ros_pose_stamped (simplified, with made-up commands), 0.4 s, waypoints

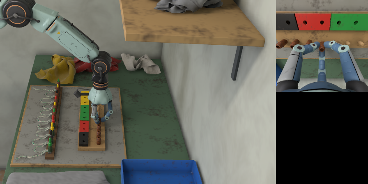R 629 -77 862, 1 0 -100, 51 86 0, 11, tips 0 -14 146, 13 6 146, -11 6 145. Base. Camera 556 -1575 1861, 13 86 -50, 99 -10 8
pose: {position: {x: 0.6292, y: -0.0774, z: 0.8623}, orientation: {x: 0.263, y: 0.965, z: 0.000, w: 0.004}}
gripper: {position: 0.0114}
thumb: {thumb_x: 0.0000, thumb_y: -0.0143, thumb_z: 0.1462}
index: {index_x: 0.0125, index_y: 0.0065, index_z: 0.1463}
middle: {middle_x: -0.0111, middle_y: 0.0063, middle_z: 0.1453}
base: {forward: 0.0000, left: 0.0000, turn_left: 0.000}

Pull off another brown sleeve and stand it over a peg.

pose: {position: {x: 0.6290, y: -0.0774, z: 0.8528}, orientation: {x: 0.263, y: 0.965, z: 0.000, w: 0.004}}
gripper: {position: 0.0000}
thumb: {thumb_x: 0.0000, thumb_y: -0.0055, thumb_z: 0.1420}
index: {index_x: 0.0031, index_y: -0.0011, index_z: 0.1403}
middle: {middle_x: -0.0036, middle_y: 0.0023, middle_z: 0.1413}
